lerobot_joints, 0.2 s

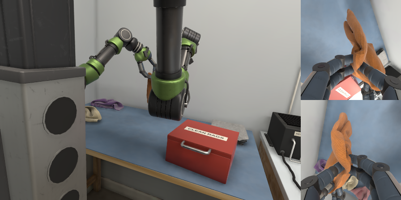R joints -4 10 123 29 -80 165, 562 -99 276, 20 29 -94, -82 -47 -32, 1, tips 0 -17 145, 12 2 146, -12 -1 146. L joints -14 12 118 30 -75 164, 563 4 276, 18 -35 -92, 72 -59 37, 2, tips 0 18 144, 12 -1 145, -12 0 145. Torso joints 678. Base. Camera -326 -361 397, 90 36 -25, 39 -92 7
{"right_j1.pos": -3.6, "right_j2.pos": 10.0, "right_j3.pos": 123.2, "right_j4.pos": 29.2, "right_j5.pos": -80.2, "right_j6.pos": 165.2, "right_grip.pos": 0, "right_thumb_x.pos": 0.0, "right_thumb_y.pos": -17.3, "right_thumb_z.pos": 144.7, "right_index_x.pos": 11.5, "right_index_y.pos": 1.7, "right_index_z.pos": 145.6, "right_middle_x.pos": -11.5, "right_middle_y.pos": -1.1, "right_middle_z.pos": 145.8, "left_j1.pos": -14.1, "left_j2.pos": 12.4, "left_j3.pos": 118.5, "left_j4.pos": 29.8, "left_j5.pos": -75.1, "left_j6.pos": 164.1, "left_grip.pos": 1, "left_thumb_x.pos": 0.0, "left_thumb_y.pos": 18.2, "left_thumb_z.pos": 144.5, "left_index_x.pos": 11.5, "left_index_y.pos": -1.1, "left_index_z.pos": 145.4, "left_middle_x.pos": -11.5, "left_middle_y.pos": 0.0, "left_middle_z.pos": 145.2, "t1.pos": 677.7, "forward.pos": 0.0, "left.pos": 0.0, "turn_left.pos": 0.0}

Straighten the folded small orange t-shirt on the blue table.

{"right_j1.pos": -3.2, "right_j2.pos": 9.6, "right_j3.pos": 123.8, "right_j4.pos": 29.5, "right_j5.pos": -80.4, "right_j6.pos": 165.1, "right_grip.pos": 0, "right_thumb_x.pos": 0.0, "right_thumb_y.pos": 7.4, "right_thumb_z.pos": 132.7, "right_index_x.pos": 11.5, "right_index_y.pos": -15.0, "right_index_z.pos": 135.7, "right_middle_x.pos": -11.5, "right_middle_y.pos": -19.1, "right_middle_z.pos": 135.7, "left_j1.pos": -14.4, "left_j2.pos": 12.1, "left_j3.pos": 118.9, "left_j4.pos": 29.5, "left_j5.pos": -75.1, "left_j6.pos": 164.4, "left_grip.pos": 0, "left_thumb_x.pos": 0.0, "left_thumb_y.pos": -5.4, "left_thumb_z.pos": 133.2, "left_index_x.pos": 11.5, "left_index_y.pos": 15.6, "left_index_z.pos": 136.3, "left_middle_x.pos": -11.5, "left_middle_y.pos": 17.1, "left_middle_z.pos": 135.8, "t1.pos": 677.7, "forward.pos": 0.0, "left.pos": 0.0, "turn_left.pos": 0.0}
